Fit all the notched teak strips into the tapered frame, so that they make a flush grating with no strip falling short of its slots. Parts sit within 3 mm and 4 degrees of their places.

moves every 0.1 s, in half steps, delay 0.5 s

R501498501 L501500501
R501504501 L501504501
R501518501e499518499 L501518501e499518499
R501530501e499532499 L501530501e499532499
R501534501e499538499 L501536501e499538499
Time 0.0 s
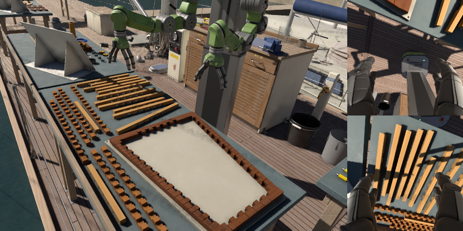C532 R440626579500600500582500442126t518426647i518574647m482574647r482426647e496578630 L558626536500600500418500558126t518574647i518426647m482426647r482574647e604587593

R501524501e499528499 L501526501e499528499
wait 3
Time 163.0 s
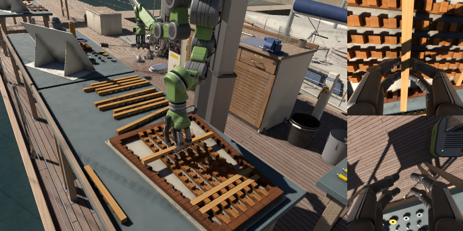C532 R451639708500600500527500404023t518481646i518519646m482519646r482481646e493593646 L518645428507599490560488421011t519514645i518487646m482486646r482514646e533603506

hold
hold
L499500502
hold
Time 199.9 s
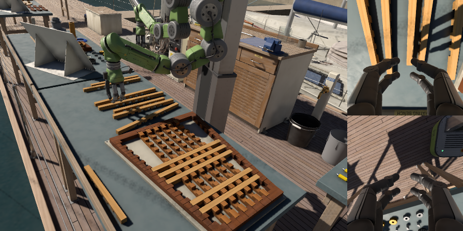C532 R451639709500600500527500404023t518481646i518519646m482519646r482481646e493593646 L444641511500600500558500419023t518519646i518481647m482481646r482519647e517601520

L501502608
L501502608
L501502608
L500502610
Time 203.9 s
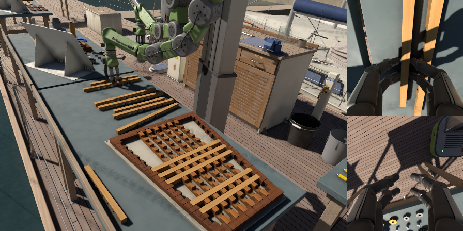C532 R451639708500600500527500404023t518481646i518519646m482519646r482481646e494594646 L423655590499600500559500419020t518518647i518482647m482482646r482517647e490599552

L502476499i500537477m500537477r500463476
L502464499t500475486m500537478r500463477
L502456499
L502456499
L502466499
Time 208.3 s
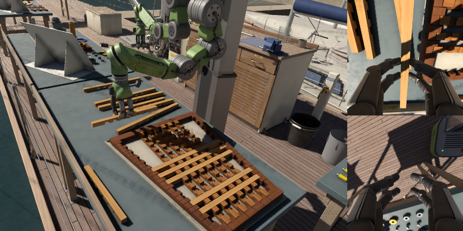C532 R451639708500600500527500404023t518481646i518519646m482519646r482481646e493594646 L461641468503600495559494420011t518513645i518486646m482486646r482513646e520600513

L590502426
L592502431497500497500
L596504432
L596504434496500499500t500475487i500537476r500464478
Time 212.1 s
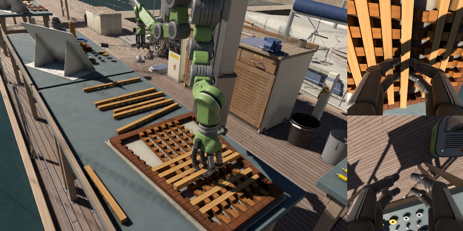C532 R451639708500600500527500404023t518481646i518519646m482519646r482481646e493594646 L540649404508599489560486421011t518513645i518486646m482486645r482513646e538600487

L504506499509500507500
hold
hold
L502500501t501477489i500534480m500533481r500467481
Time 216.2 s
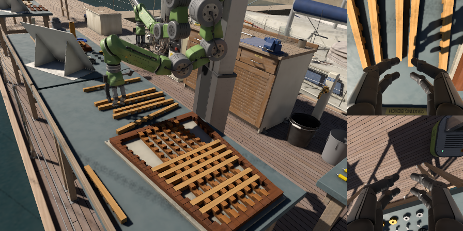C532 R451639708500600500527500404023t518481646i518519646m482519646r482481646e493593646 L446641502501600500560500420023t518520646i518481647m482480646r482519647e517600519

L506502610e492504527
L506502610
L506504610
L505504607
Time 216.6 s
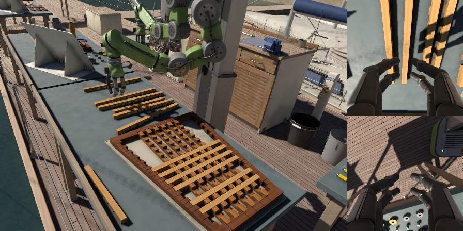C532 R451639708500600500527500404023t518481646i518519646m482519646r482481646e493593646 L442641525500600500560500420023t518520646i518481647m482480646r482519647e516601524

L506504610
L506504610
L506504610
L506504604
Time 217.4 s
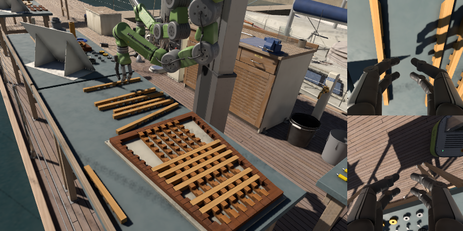C532 R451639708500600500527500404023t518481646i518519646m482519646r482481646e494594646 L444643572501600500559499419023t518520646i518481647m482480646r482519647e510602539

hold
hold
hold
hold
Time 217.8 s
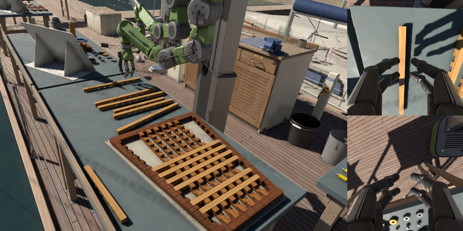C532 R451639709500600500527500404023t518481646i518519646m482519646r482481646e494594646 L445644590501600500559499419023t518520646i518481647m482480646r482519647e505602548

hold
L503498497
hold
hold
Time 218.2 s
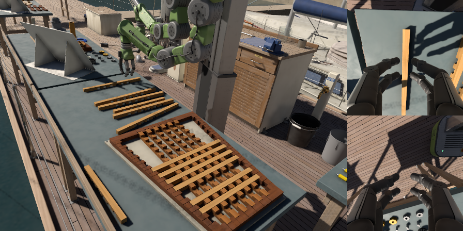C532 R451639708500600500527500404023t518481646i518519646m482519646r482481646e494594646 L445644592500600501559500419023t518520646i518481647m482480646r482519647e505602548

hold
L485502487
L466506474
L451510461
L442510455
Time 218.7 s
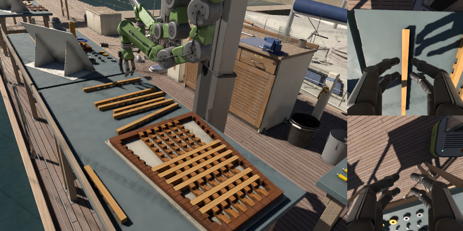C532 R451639708500600500527500404023t518481646i518519646m482519646r482481646e494594646 L445644592500600501559500419023t518520646i518481647m482480646r482519647e505602548

L437512451
L437512451499500502500e462486489
L438512453e463482490
L440512454
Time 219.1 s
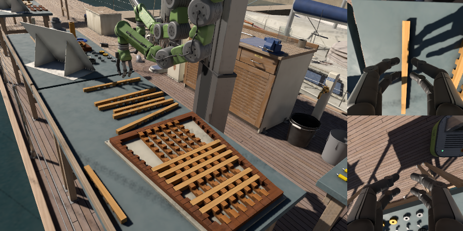C532 R451639709500600500527500404023t518481646i518519646m482519646r482481646e494594646 L441645590500600501559500419023t518520646i518481647m482480646r482519647e503602548

L449516461
L459520468
L478524481
L494522492t500498500i500503500m500503500r500497500
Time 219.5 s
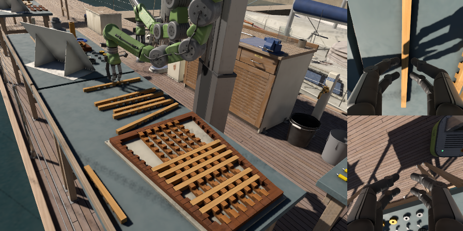C532 R451639708500600500527500404023t518481646i518519646m482519646r482481646e494594646 L427648579501600500559500419023t518520646i518481647m482480646r482519647e496600546

L502514499t500496500i500505500m500505500r500495500
L504506499t500496500i500505500r500495500
Lt500496500i500505500m500505500r500495500
Lt500499500i500502500m500501500r500498500
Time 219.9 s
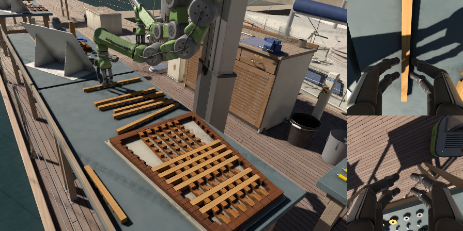C532 R451639708500600500527500404023t518481646i518519646m482519646r482481646e494593646 L417652572501600500559500419023t518520646i518481647m482480646r482519647e488597544

Lt500490496i500516493m500516493r500484493
L502498499t500480490i500530484m500529484r500470484
L502488499t500473485i500538475m500538476r500462475
L502474499t500474486i500537477m500536478r500463477
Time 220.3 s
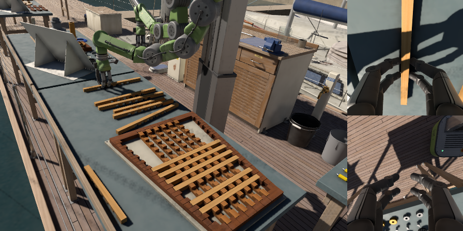C532 R451639709500600500527500404023t518481646i518519646m482519646r482481646e494593646 L416655571500600500559500419016t518516647i518484647m482484647r482516647e488598543

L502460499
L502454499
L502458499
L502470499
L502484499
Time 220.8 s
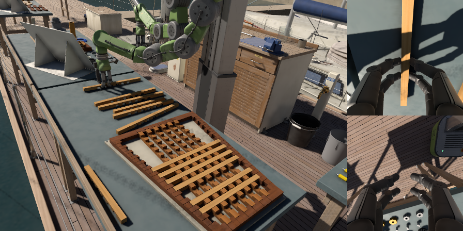C532 R451639708500600500527500404023t518481646i518519646m482519646r482481646e494593646 L416654571500600500559500419011t518514646i518487646m482486645r482514646e488598543

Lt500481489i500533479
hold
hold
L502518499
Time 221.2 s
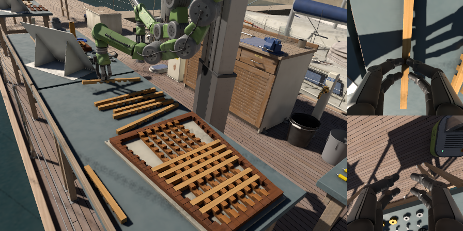C532 R451639708500600500527500404023t518481646i518519646m482519646r482481646e494593646 L416646571500600501559500419003t518509644i518490645m482487645r482514646e487596544

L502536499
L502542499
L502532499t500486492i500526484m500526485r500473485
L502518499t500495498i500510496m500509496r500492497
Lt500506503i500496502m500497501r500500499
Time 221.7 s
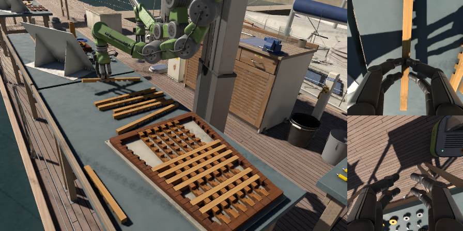C532 R451639708500600500527500404023t518481646i518519646m482519646r482481646e494593646 L416645571500600500559500419003t518509644i518490645m482487645r482514646e487595544

Lt500506503i500495502m500496501r500501500
Lt500506502i500495501m500495501r500503500
Lt500505501i500495500m500496500r500505501
Lt500508501i500492500m500494500r500508501
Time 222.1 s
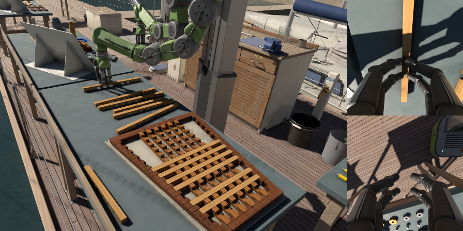C532 R451639708500600500527500404023t518481646i518519646m482519646r482481646e494593646 L416652571500600500559500419000t518503641i518493644m482492644r482513646e488598544

Lt500512502i500492501m500494501r500509501
Lt500513503i500493501m500494501r500509501
Lt500512503m500496501r500504500
Lt500504502m500497501r500500501
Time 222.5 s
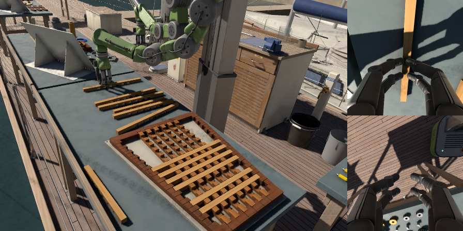C532 R451639709500600500527500404023t518481646i518519646m482519646r482481646e494593646 L416653571500600500559500419003t518508643i518489645m482488645r482513645e488598544

Lt500498500r500498500
L502494499t500497500m500500501r500498500
L502480499t500498499i500502500m500503500r500496499
L502466499t500494498i500510497m500510497r500490497
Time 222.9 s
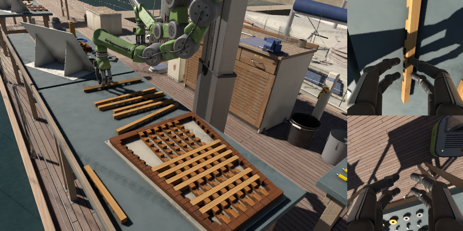C532 R451639708500600500527500404023t518481646i518519646m482519646r482481646e494593646 L416653571500600500559500419020t518518645i518482646m482483645r482521646e488598544

L502458499t500499500i500501500m500502500r500498500
L502462499t500493498i500508497m500509497r500491497
L502474499t500501501i500496501m500495501r500504501
Lt500500501i500496502
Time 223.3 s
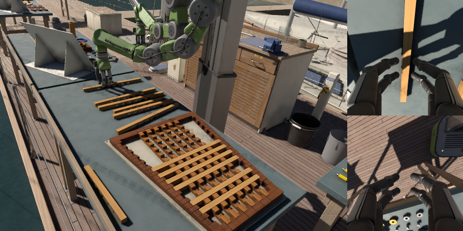C532 R451639709500600500527500404023t518481646i518519646m482519646r482481646e494593646 L416653571500600500559500419028t518523647i518479646m482479647r482522647e488598544

Lm500494502
hold
L506498502r500501501
L521488512
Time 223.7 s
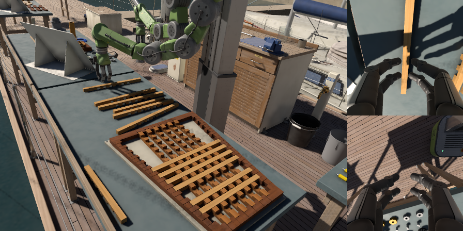C532 R451639708500600500527500404023t518481646i518519646m482519646r482481646e494593646 L416646571500600500559500419019t518519646i518484645m482485645r482516645e487596544

L544478527500502500500
L571478543500504500500
L589486554
L595498560500502500500
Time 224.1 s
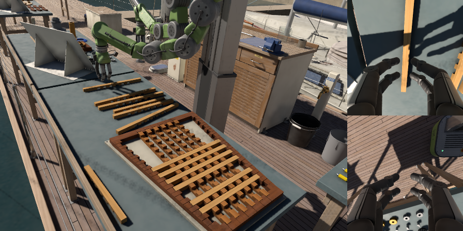C532 R451639708500600500527500404023t518481646i518519646m482519646r482481646e494593646 L416644571500600500559500419023t518519647i518481647m482481646r482519646e487595544

L593508560500504500500
L578516547
L555518532
L531514517
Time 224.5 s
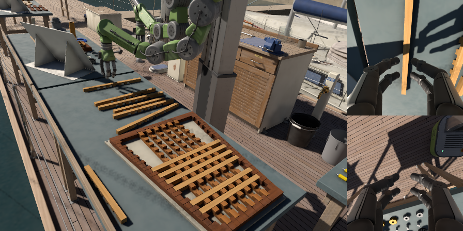C532 R451639708500600500527500404023t518481646i518519646m482519646r482481646e494593646 L422642575500600500558500419023t518519647i518481647m482481647r482520647e493597545

hold
hold
hold
L485502487
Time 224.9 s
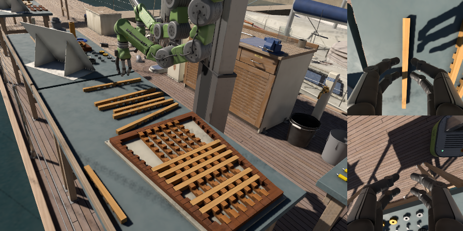C532 R451639709500600500527500404023t518481646i518519646m482519646r482481646e494593646 L442642589499600500556501417023t518519647i518481647m482481647r482520647e504601547

L468508474
L450512463
L441514458
L437516457
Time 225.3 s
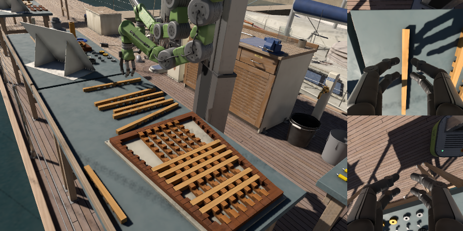C532 R451639708500600500527500404023t518481646i518519646m482519646r482481646e494593646 L446644591499600500556500417023t518519647i518481647m482481647r482520647e506603547

L440516456
L448520462
L459522470
L478524481
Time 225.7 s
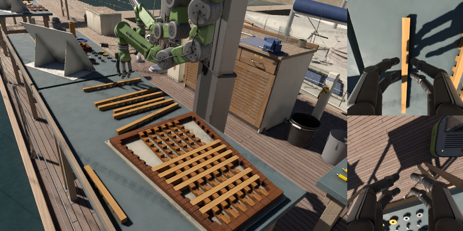C532 R451639709500600500527500404023t518481646i518519646m482519646r482481646e494593646 L439646587500600500556500417023t518519647i518481647m482481647r482520647e503603547

L494524492t500497500i500503500m500503500r500497500
L502516499t500495500i500506500m500505500r500494500
L502506499t500495500m500505500
Lt500495500i500506500m500505500r500494500
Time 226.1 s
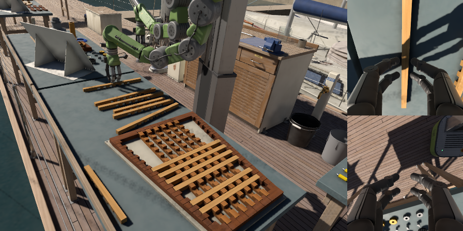C532 R451639708500600500527500404023t518481646i518519646m482519646r482481646e494593646 L428649579500600500556500417023t518519647i518481647m482481647r482520647e495601545

Lt500495498i500508497m500507497r500493497
Lt500485493i500523489m500522490r500478490
L502498499t500476487i500535479m500534480r500466480
L502486499t500473484i500539475m500538476r500462476
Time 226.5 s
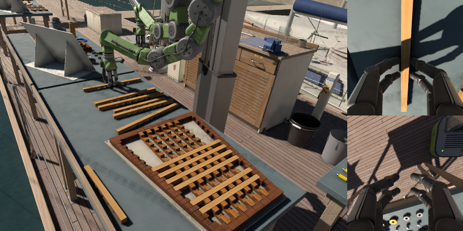C532 R451639708500600500527500404023t518481646i518519646m482519646r482481646e494593646 L423655576500600500556500417018t518517647i518483647m482483647r482518647e493602544

L504474499t500474485i500538476m500537477r500463477
L504462501
L502456501t500475486
L500458500
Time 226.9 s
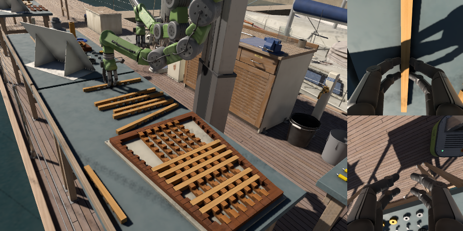C532 R451639708500600500527500404023t518481646i518519646m482519646r482481646e494593646 L423655576500600500556500417012t518514646i518486647m482486646r482514646e494602544

L502468499
L503482497
hold
hold
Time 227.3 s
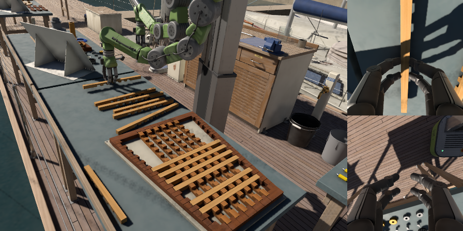C532 R451639708500600500527500404023t518481646i518519646m482519646r482481646e494593646 L424651576500600500556500417011t518513646i518486646m482486646r482513646e493601544

hold
B498501504
B491505517
B482511534
